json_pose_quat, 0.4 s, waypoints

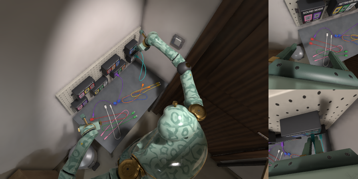R 685 -353 1140, 48 11 -87, 22 -97 0, 12. L 422 254 1062, 47 -18 -87, -35 -94 0, 110. Base. Camera 103 288 2103, 29 -36 -89, -62 -77 11
{"right": {"position": [0.685, -0.353, 1.140], "rotation": [0.027, -0.961, -0.109, -0.252], "gripper": 0.012}, "left": {"position": [0.422, 0.254, 1.062], "rotation": [0.047, 0.951, -0.170, 0.255], "gripper": 0.110}, "base": [0.000, 0.000, 0.000]}

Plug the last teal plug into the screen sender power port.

{"right": {"position": [0.693, -0.352, 1.139], "rotation": [0.030, -0.956, -0.104, -0.274], "gripper": 0.000}, "left": {"position": [0.425, 0.254, 1.061], "rotation": [0.047, 0.951, -0.170, 0.254]}}
